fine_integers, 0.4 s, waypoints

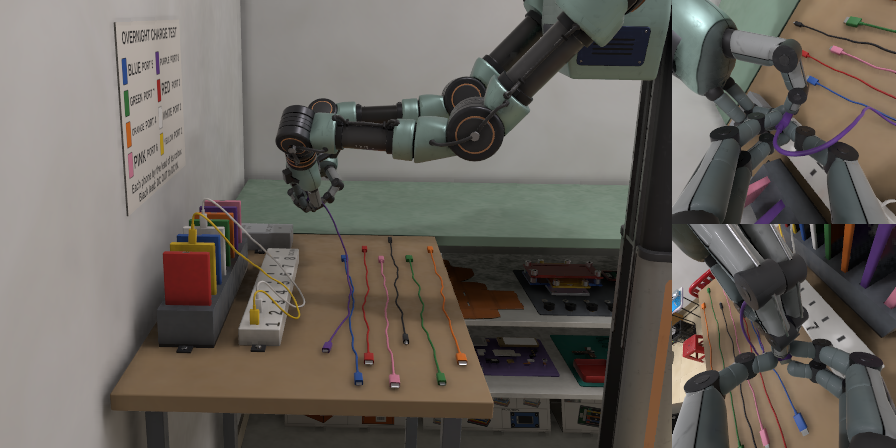R 587 3 1002, -3 72 -70, 90 -29 -34, 9, tips 0 -15 130, 12 12 131, -12 10 131. L 597 18 1021, 3 -69 -73, -59 57 -57, 0, tips 0 8 144, 12 -10 146, -12 0 145. Base. Camera 344 1505 1398, 12 -95 -27, -99 -13 1
58746,341,100243,-20329,-12790,-5032,906,0,-1469,12965,1151,1247,13098,-1152,1046,13103,59713,1839,102117,8694,-25991,10511,0,0,812,14431,1152,-992,14630,-1151,42,14502,0,0,0

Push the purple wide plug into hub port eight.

58692,397,100283,-20328,-12798,-5025,1965,0,-2069,12968,1151,1788,13116,-1152,1656,13120,59728,1785,102100,8651,-25971,10619,0,0,-499,13821,1151,308,14141,-1151,897,14082,-7,0,5
